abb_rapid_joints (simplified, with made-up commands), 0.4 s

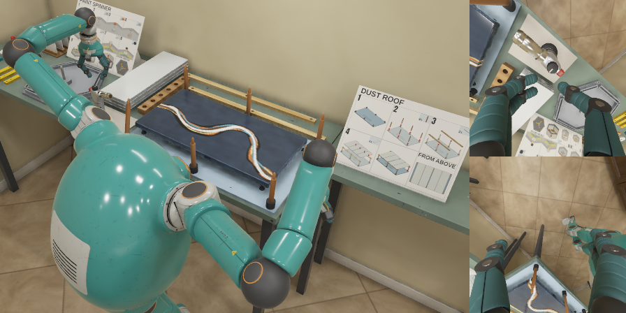R joints 108 134 -66 127 -57 107 45, 216 -442 1136, 0 0 -100, -93 37 0, 126, tips 0 -75 146, 12 74 147, -12 74 147. L joints 70 128 -63 94 -65 86 125, 290 624 1082, 3 5 -100, -73 68 2, 31, tips 0 25 145, 12 -24 147, -12 -24 146. Torso joints 459. Base. Camera -459 -810 2000, 56 51 -65, 69 -72 3
T_ROB_R: MoveAbsJ [107.5,134.1,-65.7,127.2,-57.0,107.2,44.9], v10, fine, tool0;
T_ROB_R: g_MoveTo 126.1;
T_ROB_R: Set_thumb [0.0,-74.8,145.7];
T_ROB_R: Set_index [11.5,74.1,146.7];
T_ROB_R: Set_middle [-11.5,73.8,146.5];
T_ROB_L: MoveAbsJ [70.5,128.5,-63.5,93.6,-65.1,86.0,124.6], v10, fine, tool0;
T_ROB_L: g_MoveTo 31.1;
T_ROB_L: Set_thumb [0.0,24.5,145.2];
T_ROB_L: Set_index [11.5,-23.6,146.7];
T_ROB_L: Set_middle [-11.5,-23.7,146.5];
Set_torso [459.4];
Set_base [0.0,0.0,0.0];

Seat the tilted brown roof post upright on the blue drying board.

T_ROB_R: MoveAbsJ [107.4,134.0,-66.0,127.2,-57.1,107.1,44.9], v10, fine, tool0;
T_ROB_R: Set_index [11.5,74.2,146.4];
T_ROB_R: Set_middle [-11.5,73.1,146.5];
T_ROB_L: MoveAbsJ [72.5,122.1,-56.1,105.6,-64.4,94.3,134.6], v300, fine, tool0;
T_ROB_L: g_MoveTo 31.5;
T_ROB_L: Set_thumb [0.0,24.7,145.2];
T_ROB_L: Set_index [11.5,-23.8,146.6];
T_ROB_L: Set_middle [-11.5,-23.6,146.4];
Set_base [0.1,0.0,0.0];
